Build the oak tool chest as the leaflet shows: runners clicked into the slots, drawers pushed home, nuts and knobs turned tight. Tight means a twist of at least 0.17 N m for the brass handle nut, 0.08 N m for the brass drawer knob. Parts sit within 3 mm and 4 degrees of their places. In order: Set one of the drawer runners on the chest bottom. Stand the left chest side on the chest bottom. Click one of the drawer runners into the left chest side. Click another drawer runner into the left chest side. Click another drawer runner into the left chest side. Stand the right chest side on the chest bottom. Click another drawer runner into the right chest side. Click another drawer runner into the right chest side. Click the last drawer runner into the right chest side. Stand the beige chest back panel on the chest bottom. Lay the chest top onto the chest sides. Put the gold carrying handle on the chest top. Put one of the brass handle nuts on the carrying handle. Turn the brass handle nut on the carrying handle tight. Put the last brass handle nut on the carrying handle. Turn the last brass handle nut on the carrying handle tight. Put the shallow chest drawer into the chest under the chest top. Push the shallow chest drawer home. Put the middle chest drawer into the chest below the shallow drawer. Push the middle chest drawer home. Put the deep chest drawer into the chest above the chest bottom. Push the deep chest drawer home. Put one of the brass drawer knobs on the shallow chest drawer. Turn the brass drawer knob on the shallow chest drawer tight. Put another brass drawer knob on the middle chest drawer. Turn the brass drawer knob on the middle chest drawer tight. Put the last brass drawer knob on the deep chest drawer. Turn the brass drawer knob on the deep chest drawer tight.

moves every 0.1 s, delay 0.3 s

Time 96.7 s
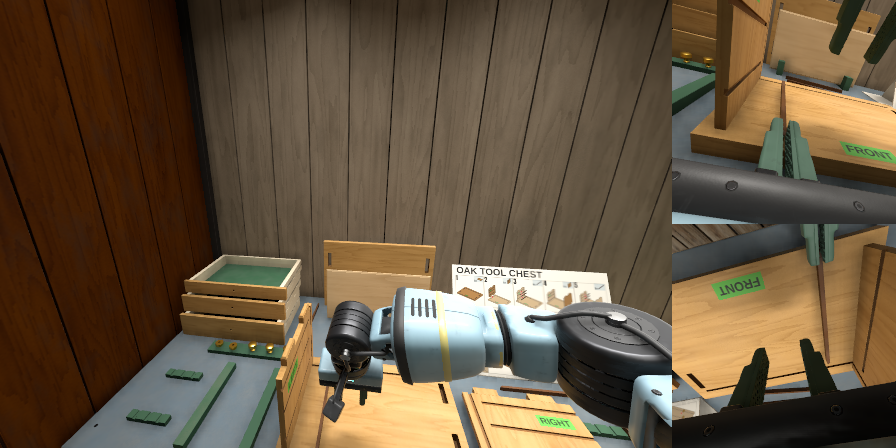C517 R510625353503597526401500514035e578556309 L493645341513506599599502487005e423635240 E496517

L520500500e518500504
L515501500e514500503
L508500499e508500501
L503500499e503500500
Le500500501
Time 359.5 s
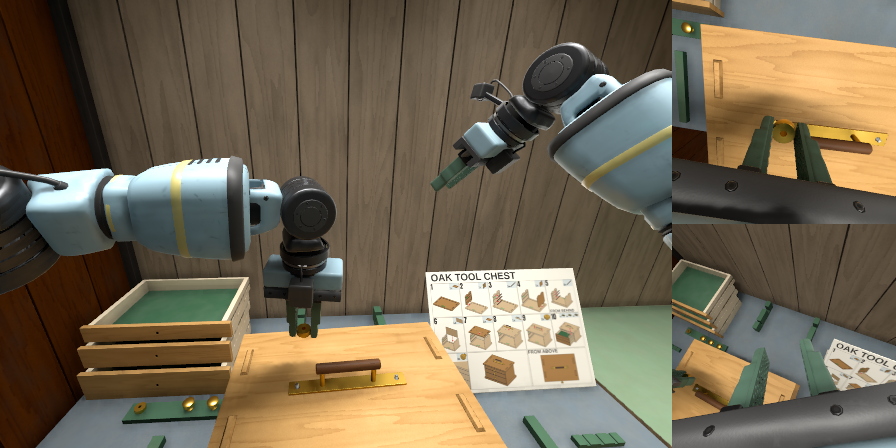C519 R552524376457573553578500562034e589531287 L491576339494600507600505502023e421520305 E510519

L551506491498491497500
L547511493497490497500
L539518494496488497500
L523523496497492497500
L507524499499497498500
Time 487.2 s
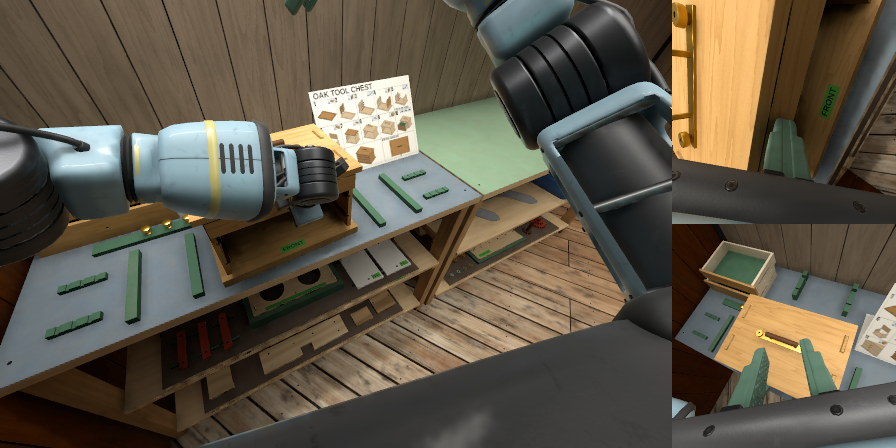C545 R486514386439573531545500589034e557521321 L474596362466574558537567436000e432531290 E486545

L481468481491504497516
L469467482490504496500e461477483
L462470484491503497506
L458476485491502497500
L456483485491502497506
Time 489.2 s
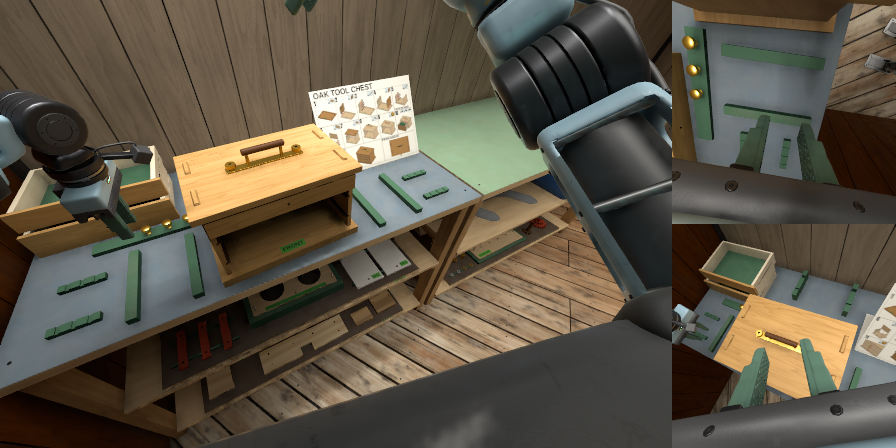C545 R487514386439573531545500589034e557521321 L398593338494600505538507408031e380532262 E486545

hold
hold
B507502500
B519504500
B532507500
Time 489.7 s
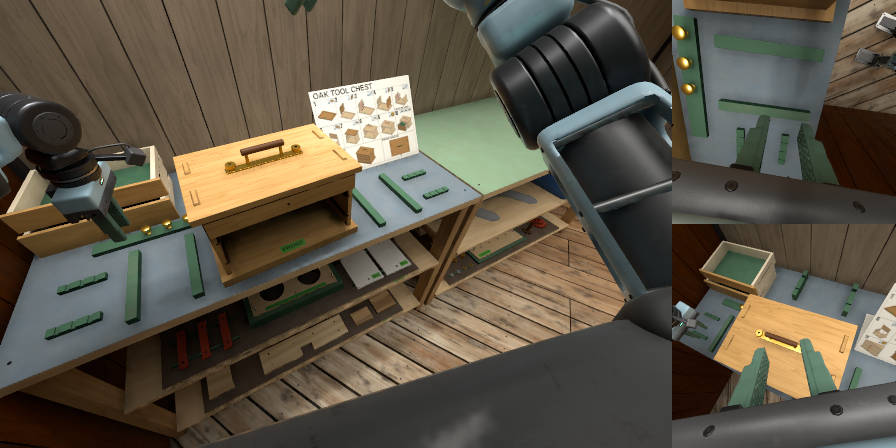C545 R486514387439573531545500589034e557521321 L396594337495600502538504408031e380533262 E486545

B543510499
B552512499
L499501502500500500500 B558514499
B560514499
B560514499
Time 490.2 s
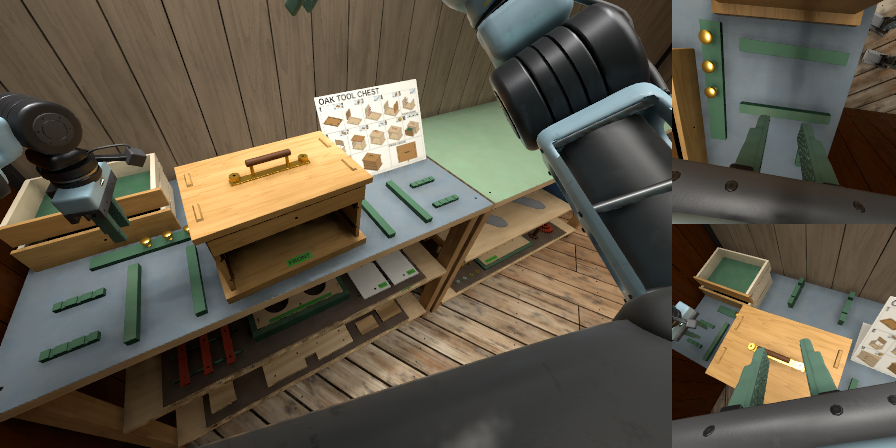C545 R486514387439573531546500589034e558522318 L396594337494600502538504408031e382533260 E486545

B556513500
B549511500
B540509499
B528507499
B515504500
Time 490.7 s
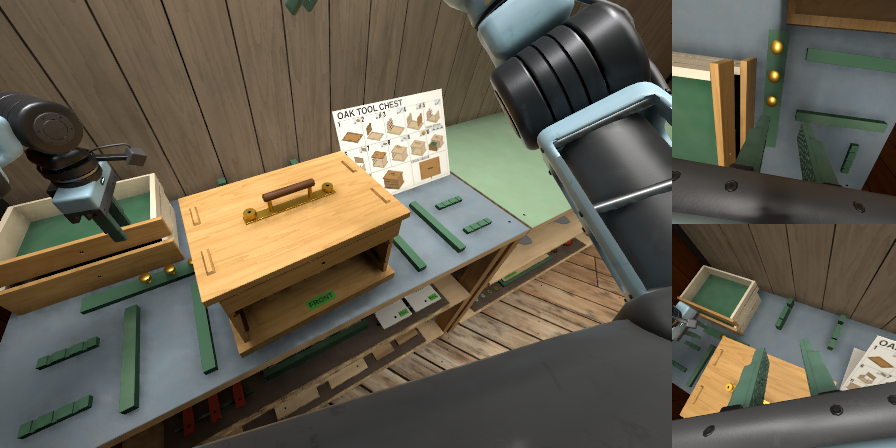C545 R487515386439573531546500589034e558521317 L396594337494600502538504408031e382533259 E486545

hold
hold
hold
hold
hold
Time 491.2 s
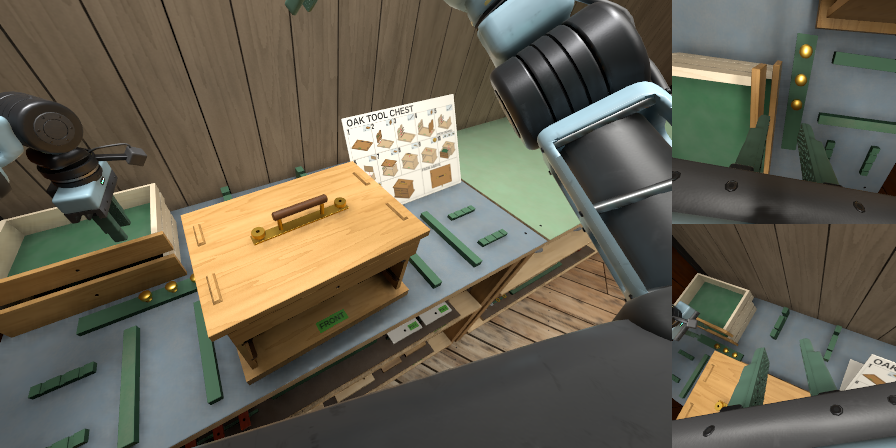C545 R487514386439573531545500589034e557521321 L396594337494600502538504408031e381533262 E486545

hold
hold
hold
E507496
E529486
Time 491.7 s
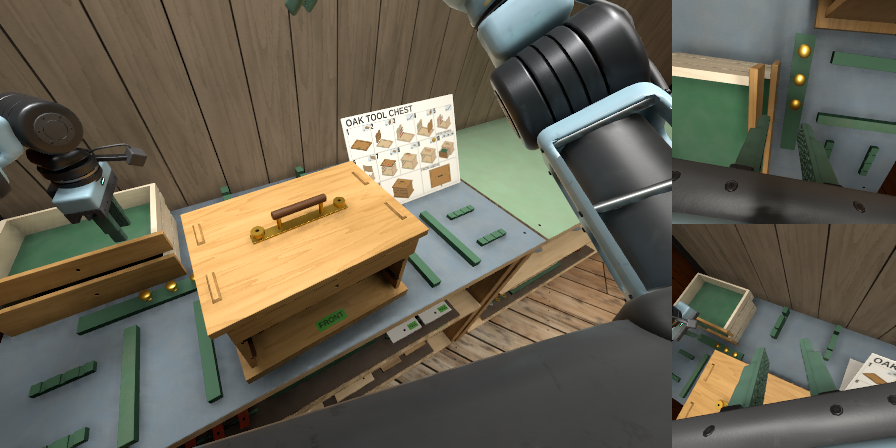C545 R487514387439573531545500589034e557522321 L396594337494600502538504408031e381533262 E486545

E562469
E594453
E617442
R500500500 E623439
E611445
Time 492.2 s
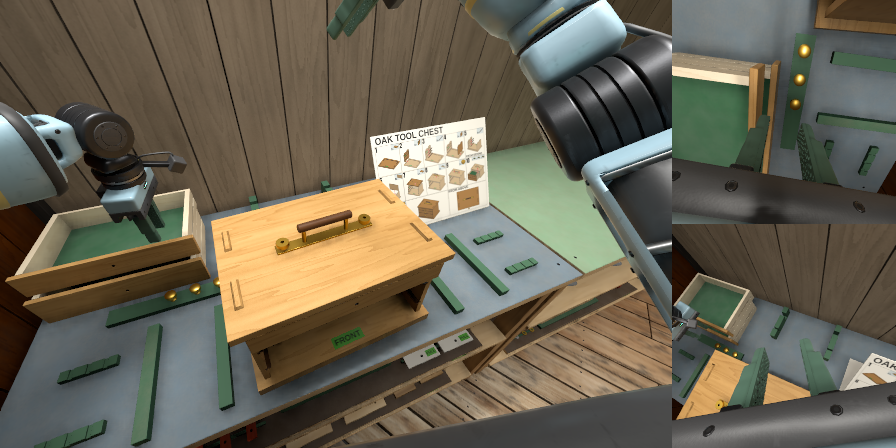C541 R511516386445573540559500581034e570523311 L414595352495600503523504403031e387535280 E494541

E582459
hold
hold
hold
hold
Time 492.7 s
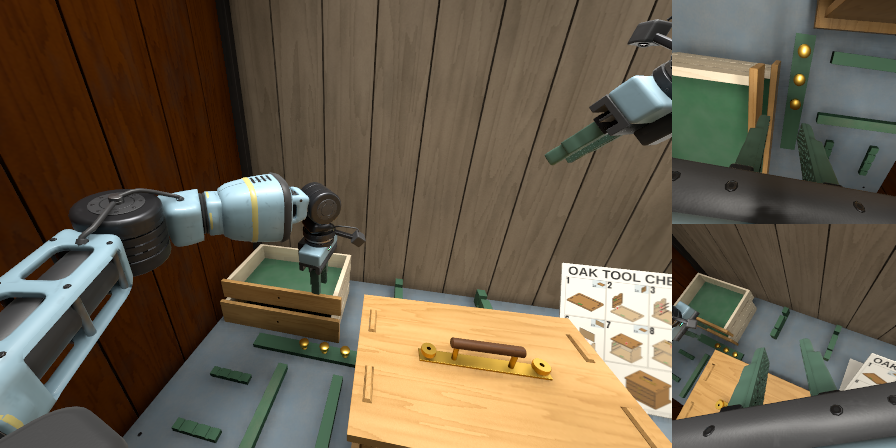C524 R595522355475573564593500536034e603529259 L495602378497600505467504406031e433541333 E527524

hold
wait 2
L490500508499499500500
L479500516499498499500
L470498523499498499500
L464496528499498499500
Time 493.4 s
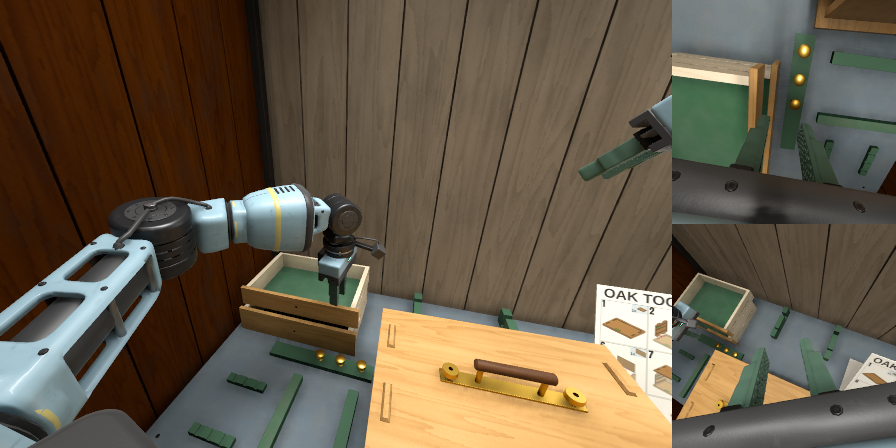C523 R600523351478573565595500532034e605530255 L501602379497600505463504407031e437542336 E530523

L462496529498497499500
L463499529498497499500e494501499
L468510525498497499500
L475522520498496499500
L486530511
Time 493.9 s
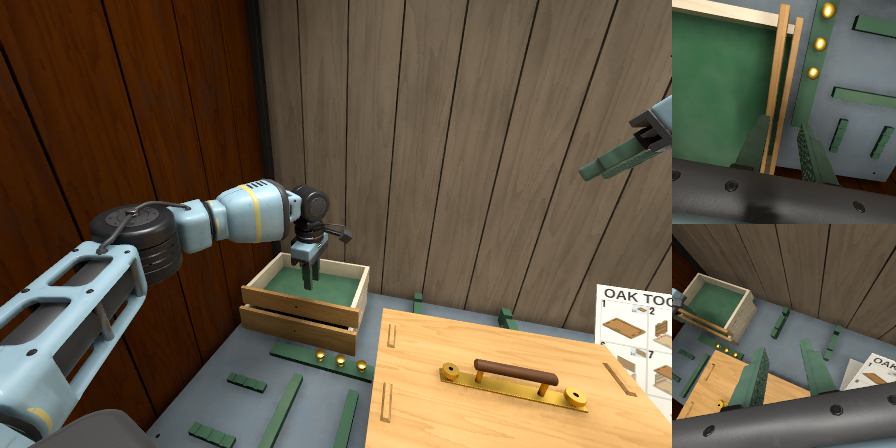C523 R600523351478573565595500532034e605530255 L483601392499600502468502405031e431544335 E530523

L496526504
L500515500
hold
hold
hold
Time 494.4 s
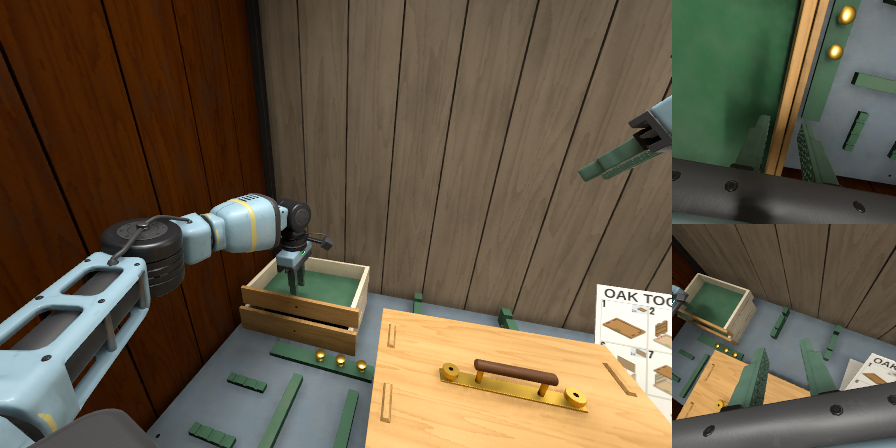C523 R600523351478573565595500532034e605530255 L474612399500600499471500404031e431550335 E530523

L498508501500499501500
L496515501
L497522501
L498524501
L499527500e503509501
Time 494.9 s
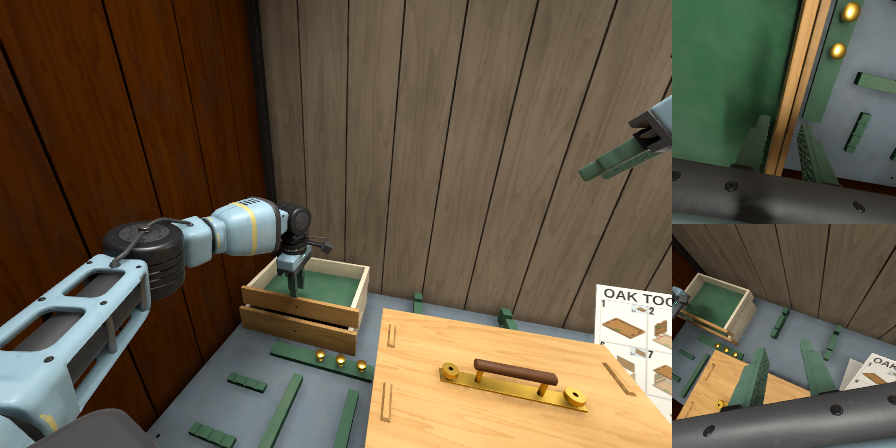C523 R600523351478573565595500532034e605530255 L473615399499600500472500404031e431551336 E530523

L500526500
L500522500
L500516500
L500509500
hold
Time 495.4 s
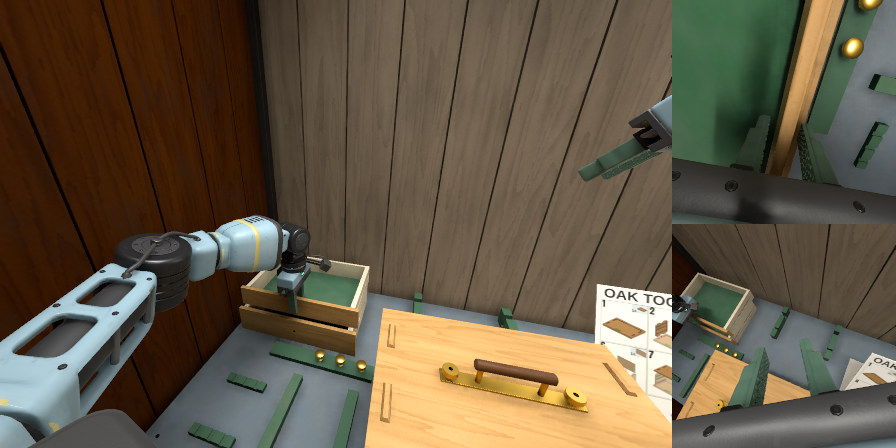C523 R600523351478573565595500532034e604530255 L472628399499600500472499404031e432556336 E530523

L500500500
L500500500500499500500
hold
hold
L500500500500500500469
hold
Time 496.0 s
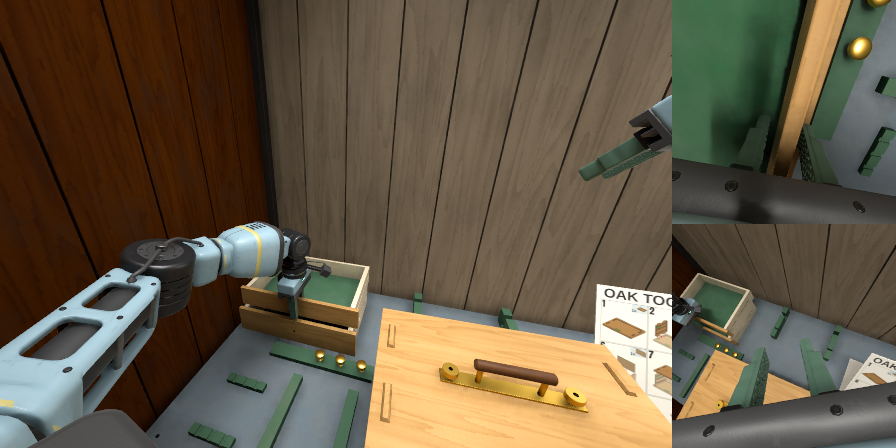C523 R600522351478573565595500532034e605530255 L472632399499600500473500404031e433558336 E530523

hold
hold
hold
hold
L501487499
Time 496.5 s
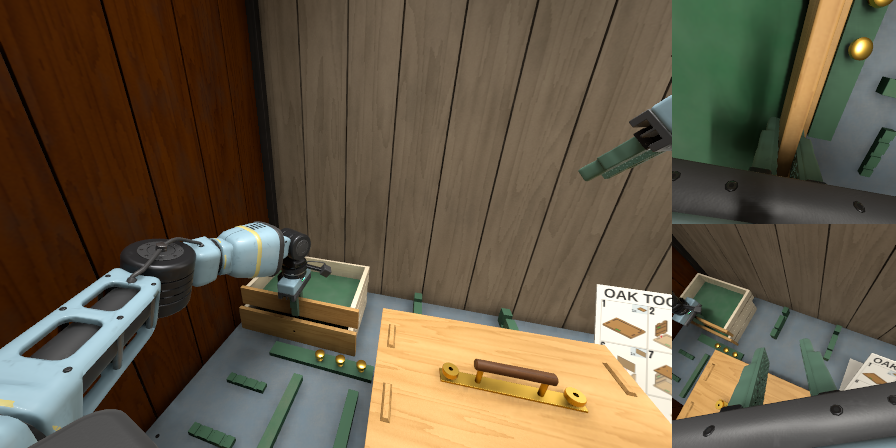C523 R600523351478573565595500532034e605530255 L472632399499600500473500404012e433558336 E530523

L504474497
L516463495502499500500
L526458490
L532458486e505478500
L533462484502499499500e506478499
L533466482502499499500e507481499
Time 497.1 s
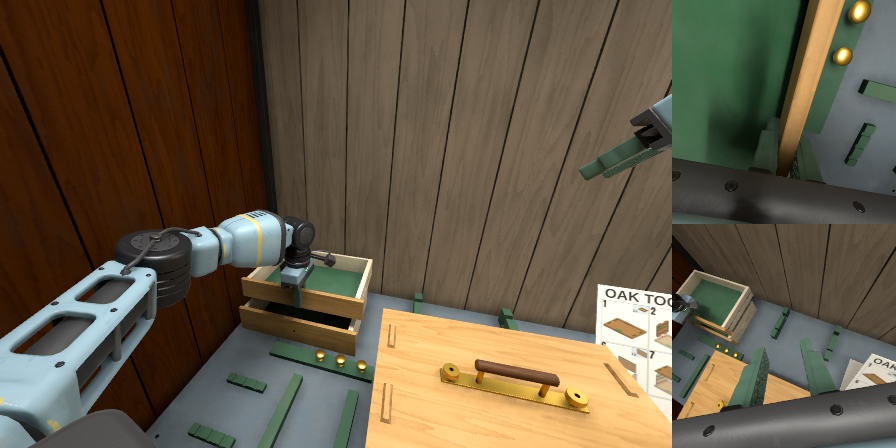C523 R600522351478573565595500532034e605530254 L476621397498600498474498403012e433554336 E530523

L532467480e507483499
L533466477502500499500e508483499
L532468475e508483498
L530469472e507483497
L529470470502500499500e507483497
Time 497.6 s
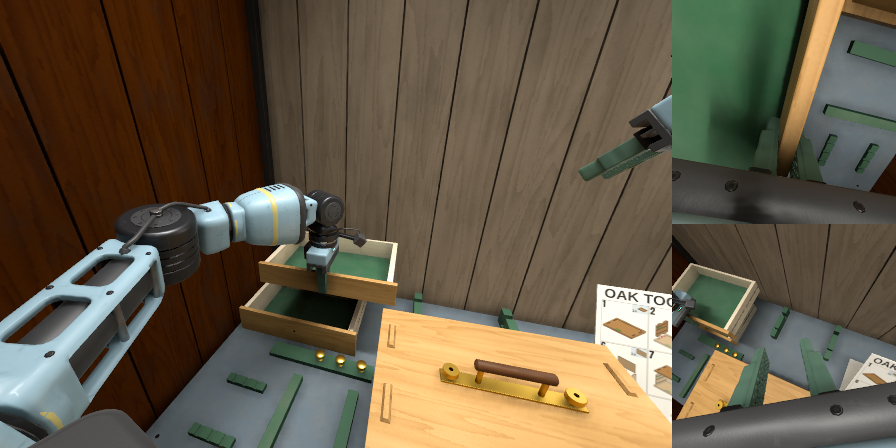C523 R600523351478573565595500532034e605530255 L494602387498600499476499403012e438544336 E530523

L527471468e507484497
L526474466e508485497
L524474463e507484496
L522476460502500499500e505483495
L519478458
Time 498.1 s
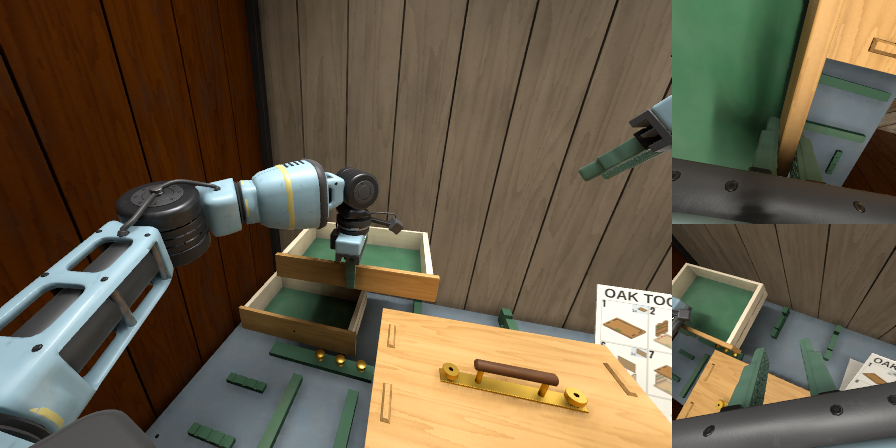C523 R600523351478573565595500532034e604530255 L510586371498600499477499403012e443535334 E530523

L517482456
L514484455
L511486454
L508488452e502487495
L505491451e503485494
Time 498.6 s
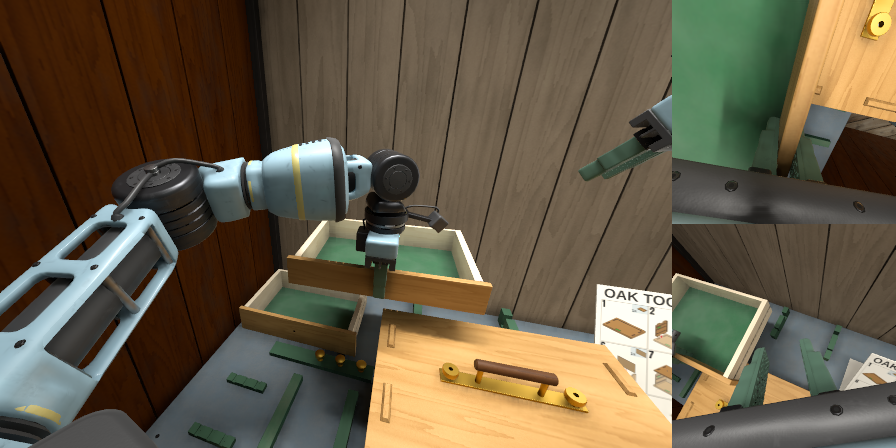C523 R600523351478573565595500532034e605530255 L522576348499600500477499403012e447528332 E530523

L502494450e503488495
L499496450e504489495
L496498451e503489495
L495499452e505488494
L496499459501501500500e506490495
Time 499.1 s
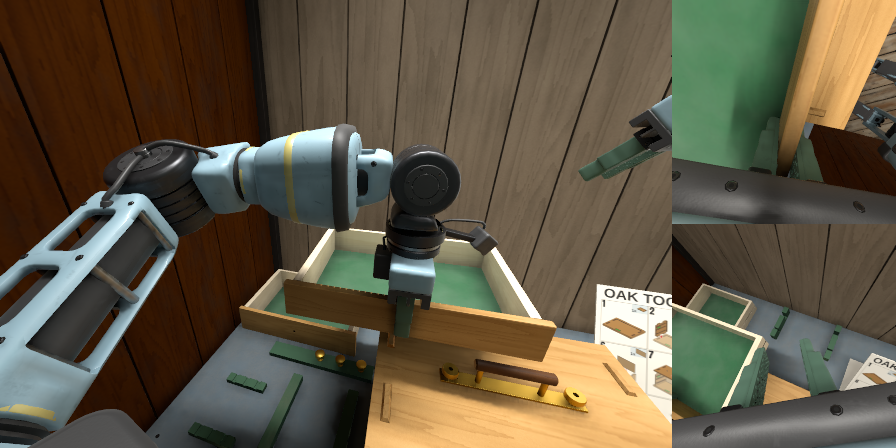C523 R600523351478573565595500532034e604530255 L525572322499600500477500403012e449522330 E530523

L498497470e507491495
L500498485501501499500e504495497
Le500498499
L500498501
hold
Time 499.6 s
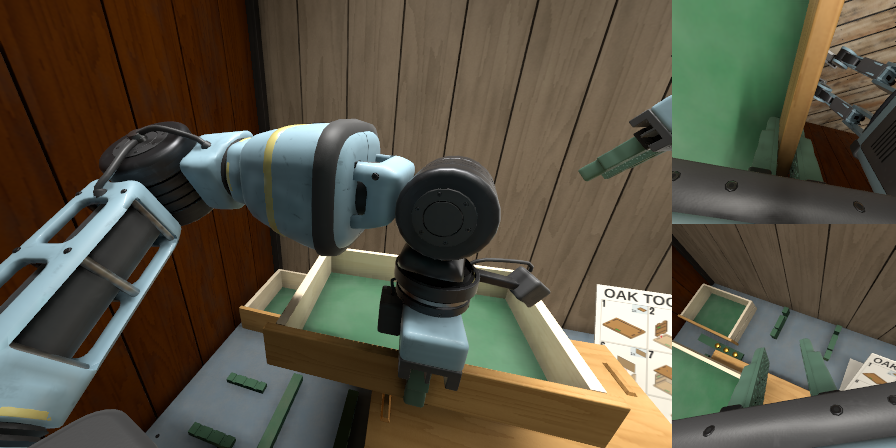C523 R600523351478573565595500532034e604530255 L524571300499600499476499403012e452517328 E530523

B499500500
L500498501503500499500 B493497500
B483492500
B471486501
L500496495503500500500 B460481501
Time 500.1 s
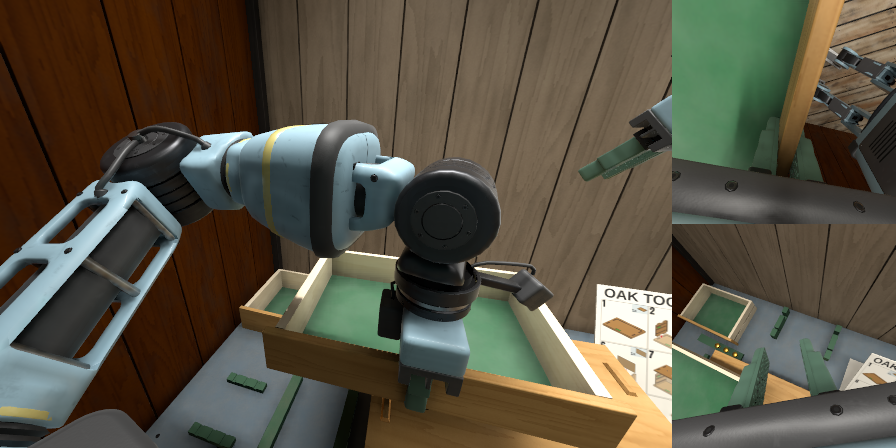C523 R600523351478573565595500532034e604530255 L524572300500600499476499403012e452517328 E530523

B452478501
B447475501
B444474501
B444474501
B447475500
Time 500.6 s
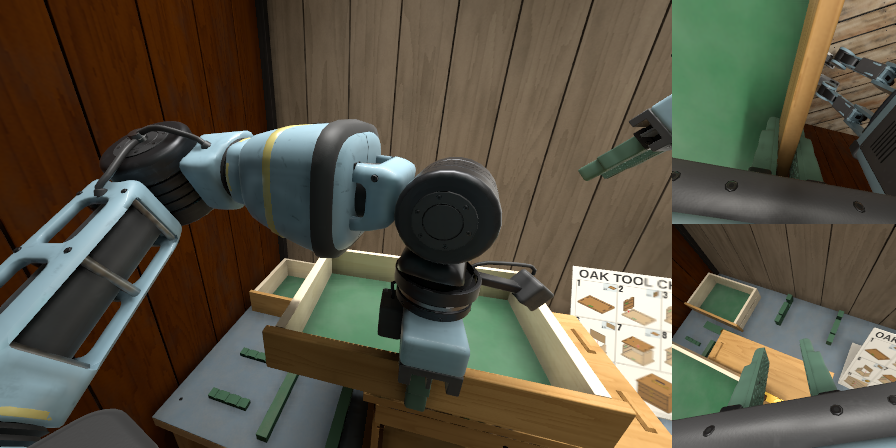C523 R600522351478573565595500532034e605530258 L524571300499600500476499403012e453517331 E530523

L500497500503500499500 B453478500
B460482501
B471486501
B482491500
hold
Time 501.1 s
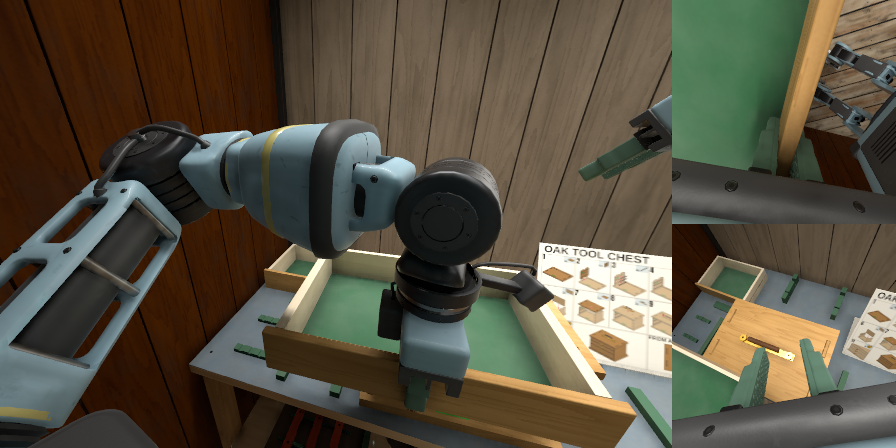C523 R600522351478573565595500532034e605530258 L524571300500600501476501403012e453517331 E530523

hold
hold
hold
hold
hold
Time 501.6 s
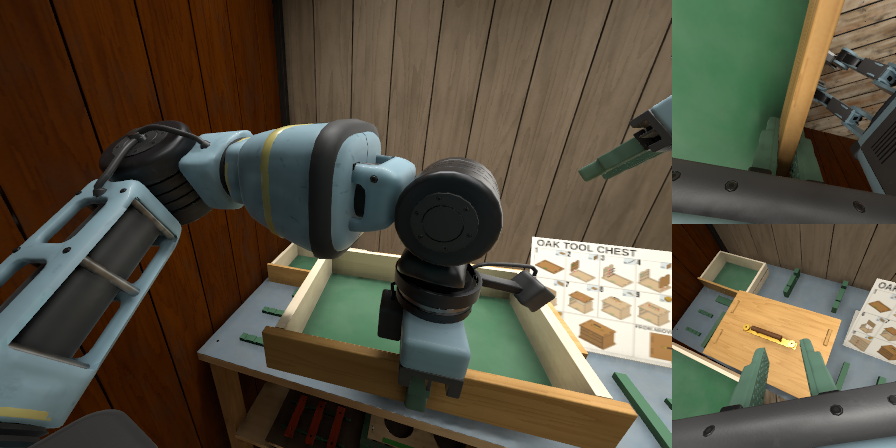C523 R600523351478573565595500532034e604530254 L524571300500600500476500403012e452517327 E530523

hold
hold
hold
hold
L500498499 E498502
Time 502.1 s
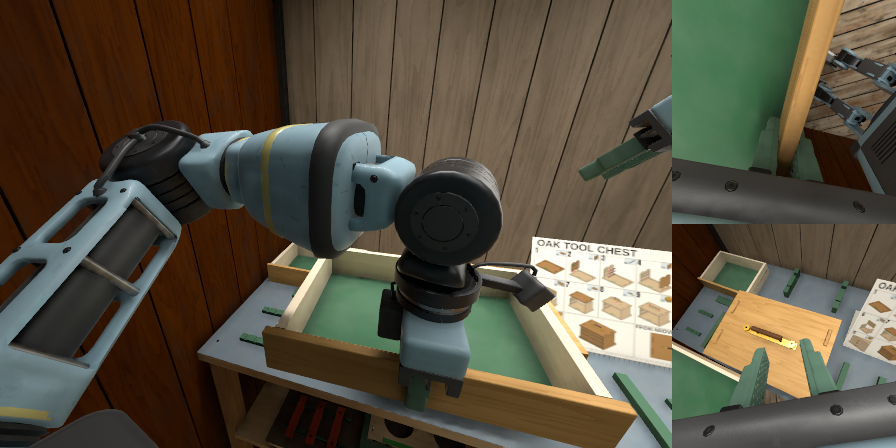C523 R600523351478573565595500532034e605530255 L524571300500600500476500403012e452517328 E530523

E480512
E449530
E415549
E392562
E387565
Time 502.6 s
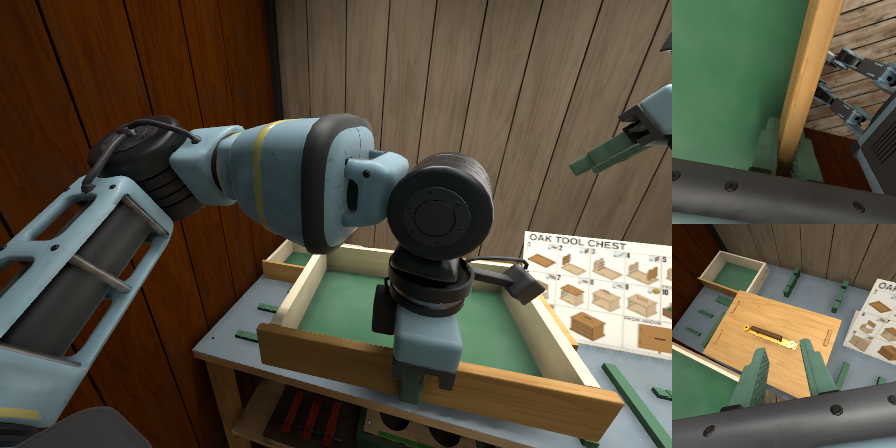C525 R595522355475573564593500536034e603529259 L521571301500600500480500402012e448516325 E527525

E402557
E433539
hold
hold
hold
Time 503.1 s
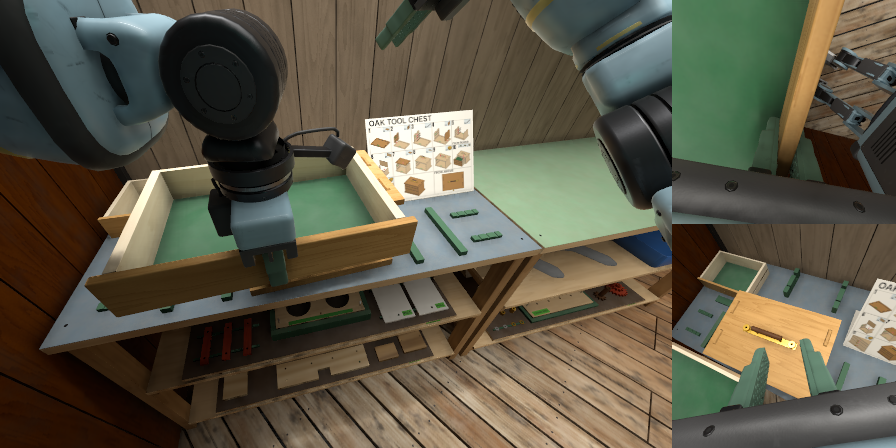C542 R517515386446573542562500579034e573522308 L481564302500600500533500406012e406509286 E497542

hold
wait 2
L507509499
L515521497
L522531495
L527536495501501500500
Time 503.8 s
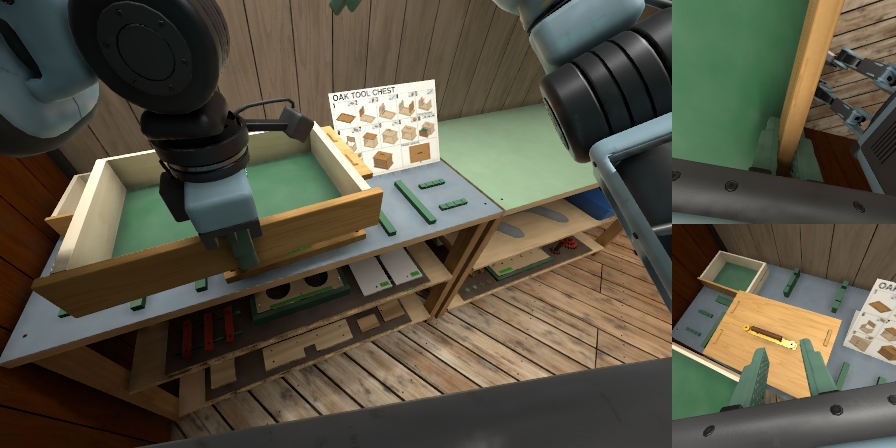C545 R504514387443573538555500583034e566521314 L475563300500600500541500409012e402508279 E492545

L529540494e526515519
L528541494e527513517
L526541495e529515516
L525541497e529518515
L524542499e529521514
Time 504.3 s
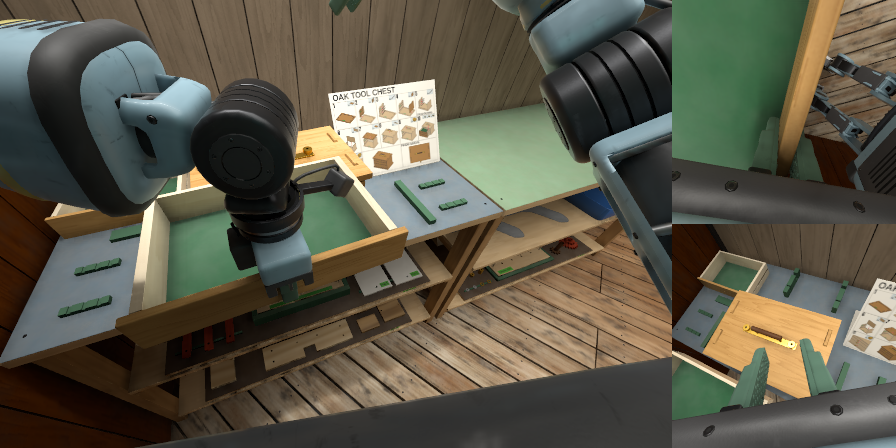C545 R504514387443573538555500583034e566521314 L487581298500600499540499408012e412516287 E492545

L523543500e529522512
L519540504e525521509
L513534510e519518506
L502519519e506510502
L494505523e496502500
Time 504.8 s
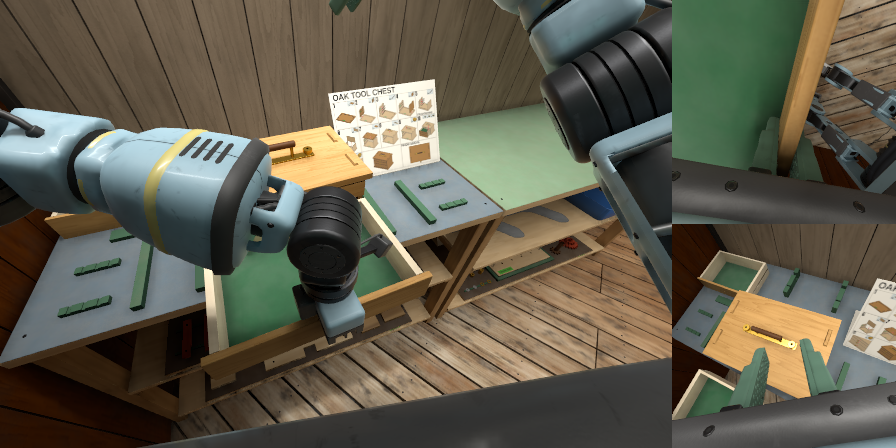C545 R504514387443573538555500583034e566521314 L501606297500600499540499408012e427528296 E492545

L493497517e495497499
Le499497500
hold
hold
hold
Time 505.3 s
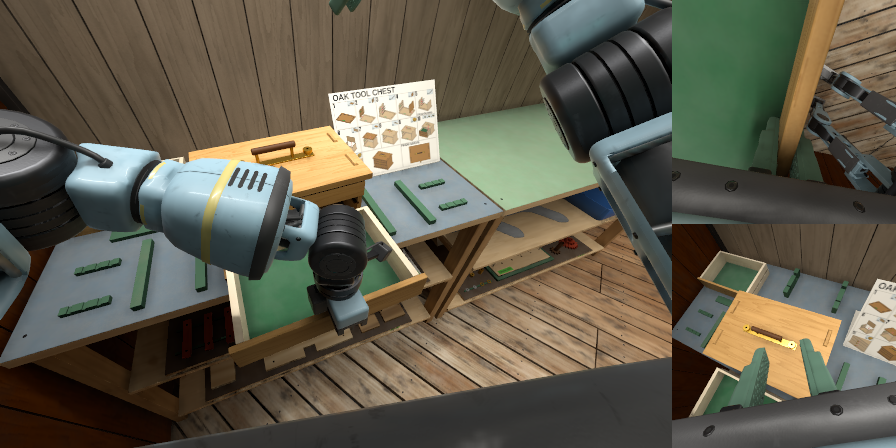C545 R504515387443573538555500583034e566522314 L502616305500600499540499408012e430535297 E492545

hold
L497498506e499497499
L494499511503499501500e498497499
L494499513e497497499
L495499511e498498500
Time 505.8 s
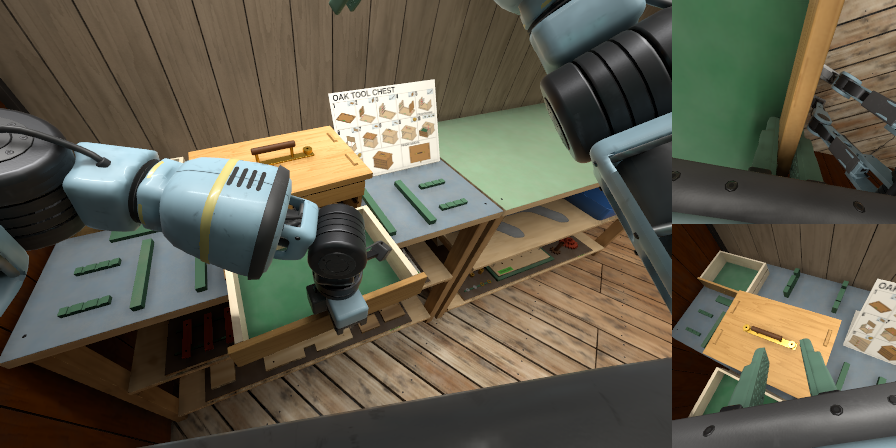C545 R504514387443573538555500583034e566521314 L502616305500600500540500408012e430534297 E492545

L497497507e500497500
Le501497500
hold
hold
hold
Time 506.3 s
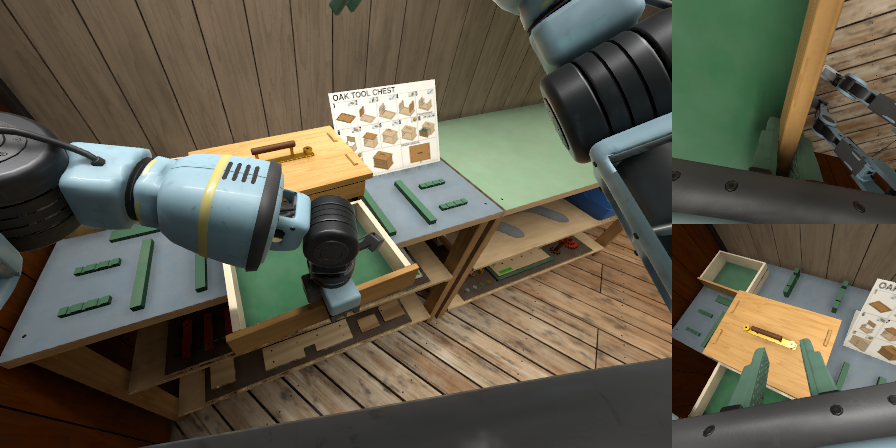C545 R504514387443573538555500583034e566521314 L499616310500600500541500409012e429535297 E492545

L499498502501500502500
L499498503
L499498504
L498498505e500497499
L498498506e500497499
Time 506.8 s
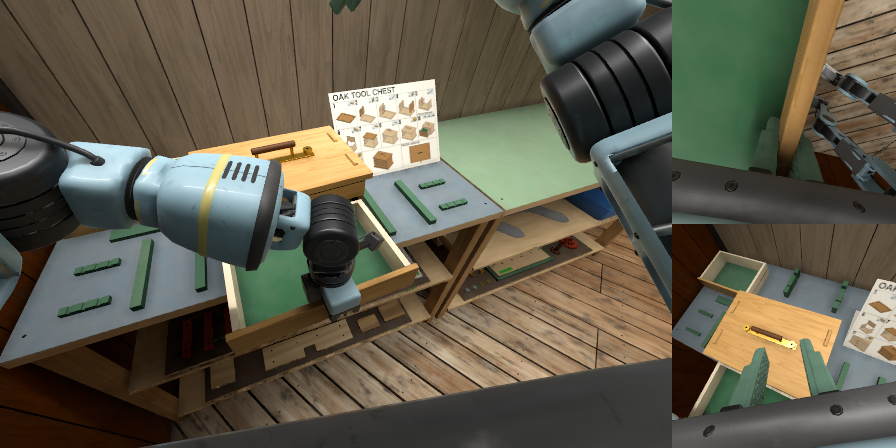C545 R504514387443573538555500583034e566521314 L499616310499600500541500409012e429535297 E492545

L498498506e500497499
L498498505e500498500
L497497506e499497500
L498498506e500497500
L498498506e500497500
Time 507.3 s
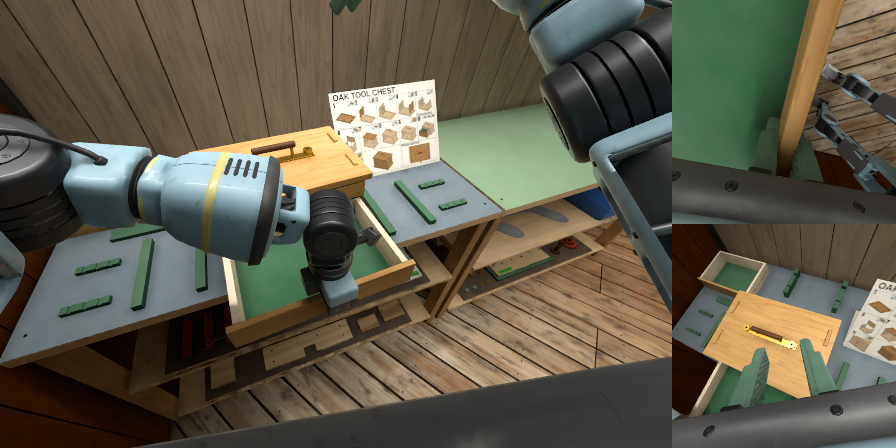C545 R504515388443573538555500583034e566522314 L498616313499600500541500409012e429535297 E492545

L498498506e500497499
L498498506e500497499
R500500500 L500498500502500501500
hold
L501498500
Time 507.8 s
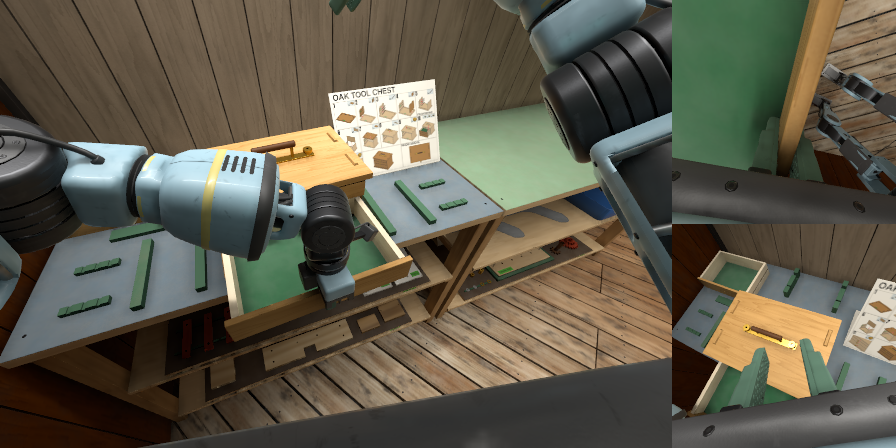C545 R504514387443573538555500583034e566522314 L497616315499600500540500408012e428536297 E492545

hold
hold
hold
L500498500
L502498496
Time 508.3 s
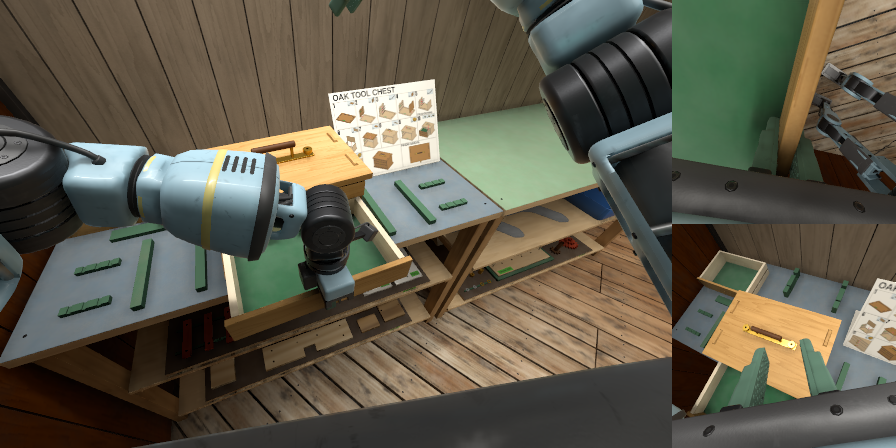C545 R504515388443573538555500583034e566522314 L497616315498600499540500408012e428536297 E492545

L504498492
L503498493
hold
hold
hold
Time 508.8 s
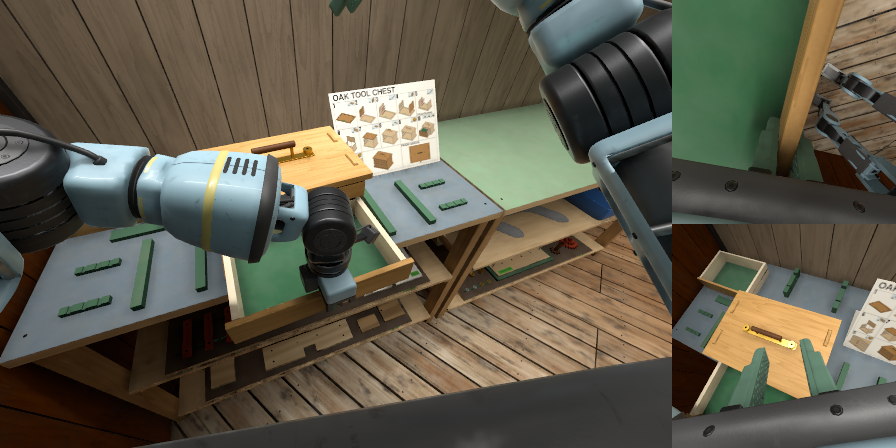C545 R504515388443573538555500583034e566522314 L498616313498600500540500408012e428535297 E492545

hold
hold
L499497502503499500500
L498496503
L498496504
L498498505
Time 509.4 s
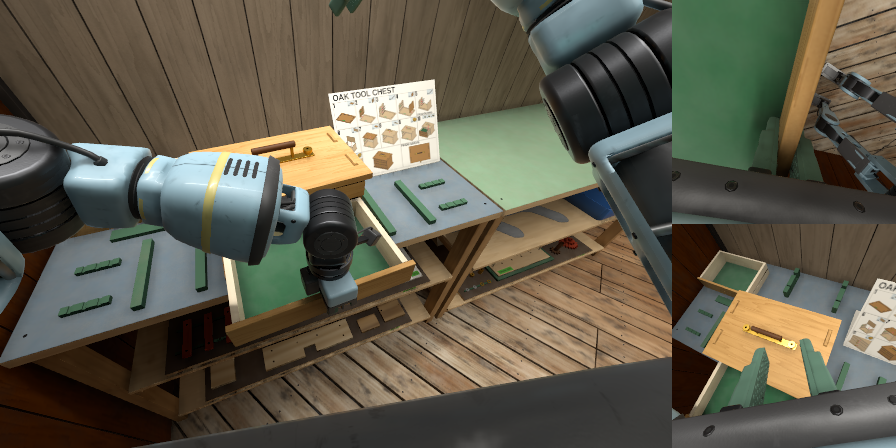C545 R504515388443573538555500583034e566522314 L498616313499600500540500408012e428535297 E492545

L498498506
L498498506
L498498506
L497498505
L498498503
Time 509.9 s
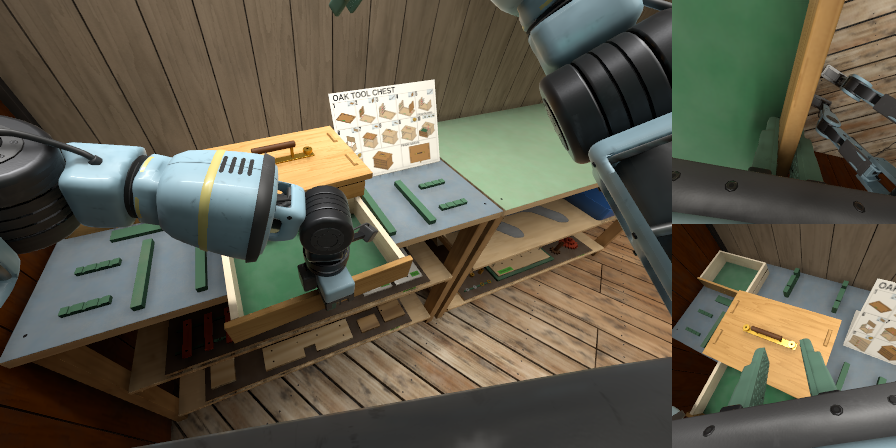C545 R504515388443573538555500583034e566522314 L497616315499600500541501409012e427535297 E492545

hold
L500498501
hold
L499497502
L496497509
L493498519
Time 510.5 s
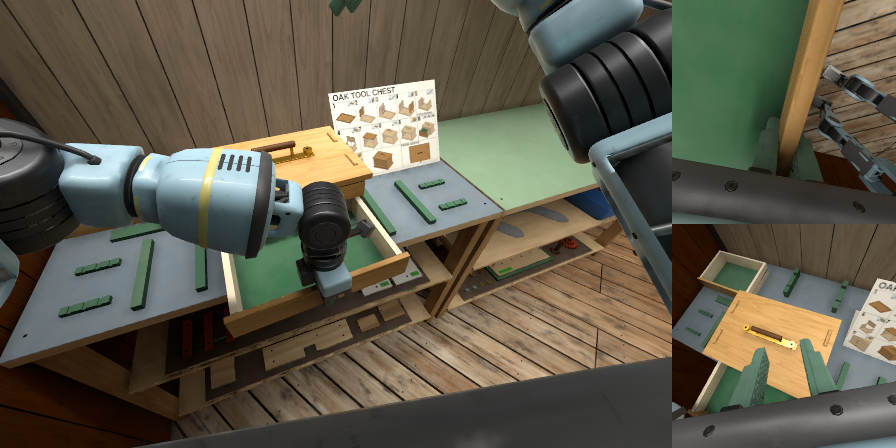C545 R504515388443573538555500583034e566522314 L496616317499600500541501409012e427536297 E492545

L490498526
L488498531
L486497534
L486498534
L487498533
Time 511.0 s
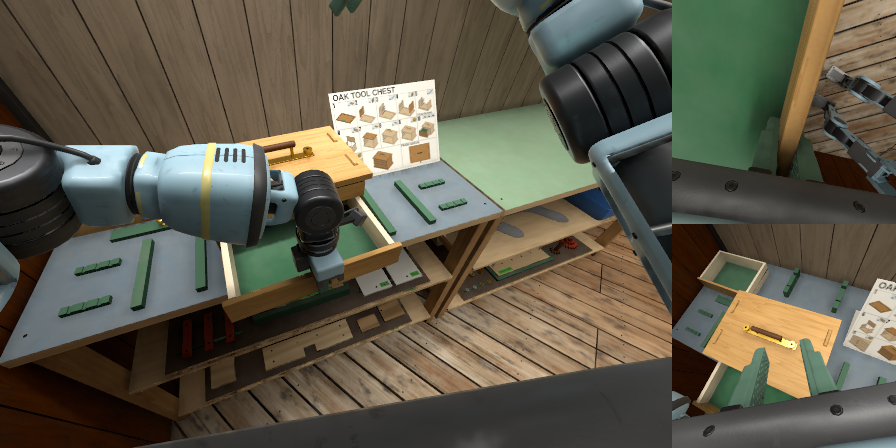C545 R504515388443573538555500583034e566522314 L493616325499600500541500409012e426537297 E492545

L488498532
L489498528
L492498521
L496497512
hold
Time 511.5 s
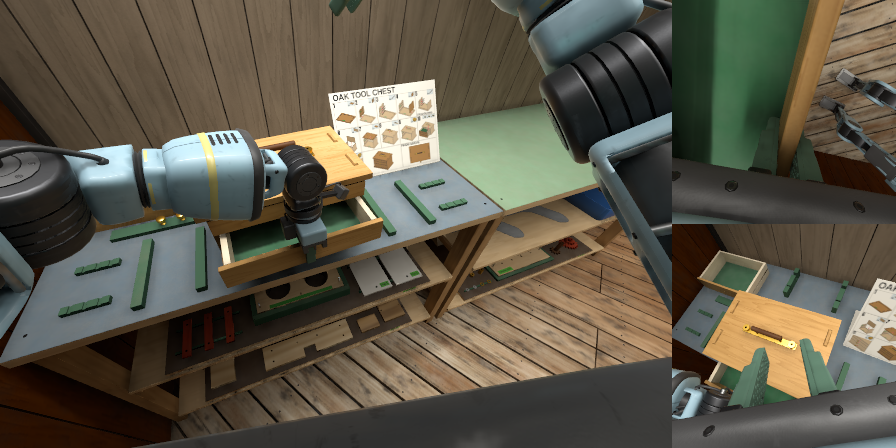C545 R504515388443573538555500583034e566522314 L485616343499600500541500409012e426541297 E492545

L500498500
hold
L500500501500500500510
hold
L500500500501500500500
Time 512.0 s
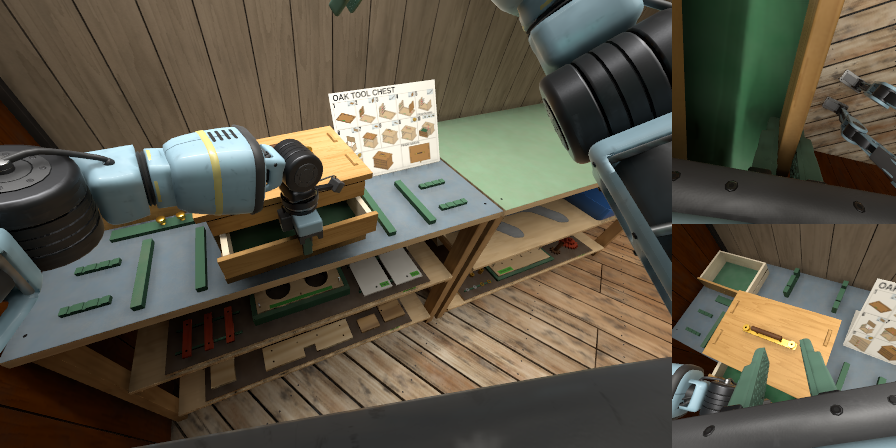C545 R504515388443573538555500583034e566522314 L483616347499600500541501409012e427543298 E492545

hold
hold
hold
L499489499
L499477499
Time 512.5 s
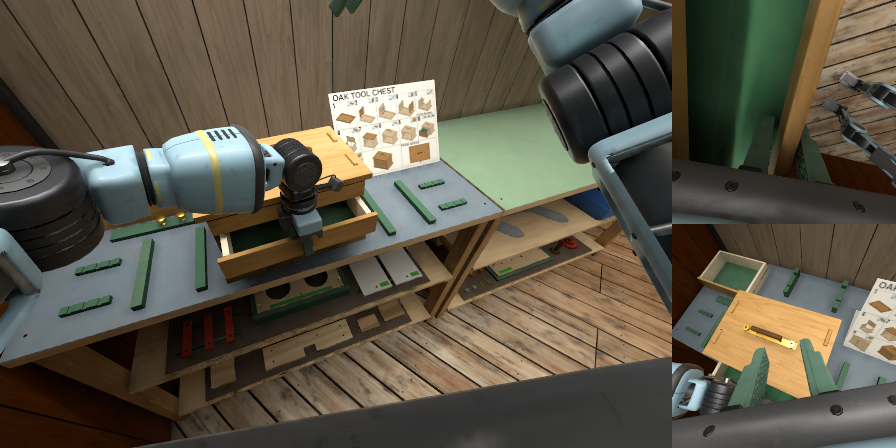C545 R504515388443573538555500583034e566522314 L483616347500600500541500409022e427543298 E492545

L500468499501500501500
L501467497503500502491e498476498
L502476493508500504500
L503488490513500506489
L504494489515501506500
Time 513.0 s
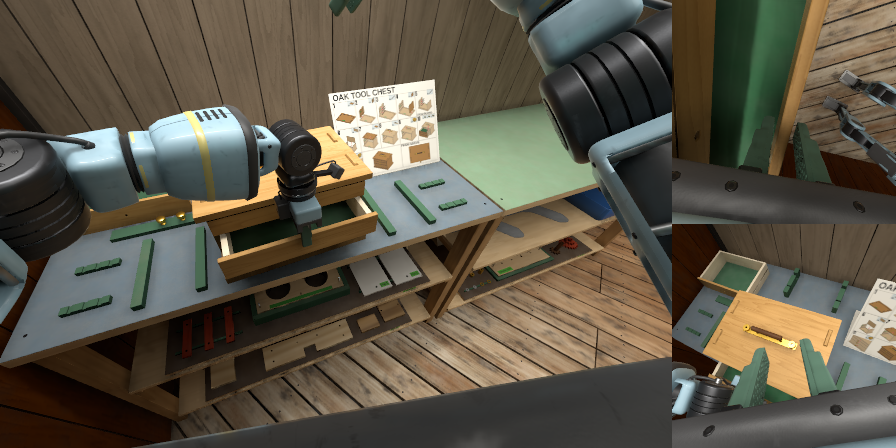C545 R504515388443573538555500583034e566522314 L483605347499600502541502409022e426539297 E492545

L504497489516501506495
L503501491516500506500
L502505494516500507500
L501508498516500507500e514491500
L500510500516500506500e516494501
